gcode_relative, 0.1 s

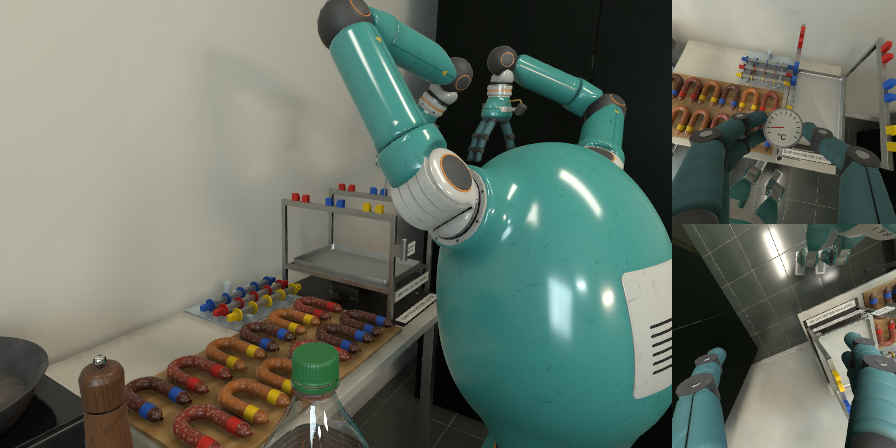R 329 -278 402, 0 0 -100, 0 100 0, 126, tips 0 -75 146, 12 74 147, -12 74 147. L 363 51 394, 51 30 -81, 50 -87 0, 36, tips 0 27 145, 12 -26 146, -12 -26 147. Base. Camera -476 757 504, 81 -54 -23, -55 -83 1

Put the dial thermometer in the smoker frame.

T2 G91 G1 X-13.7 Y-7.7 Z-14.2 A0.0 B0.0 C0.0 S21.5
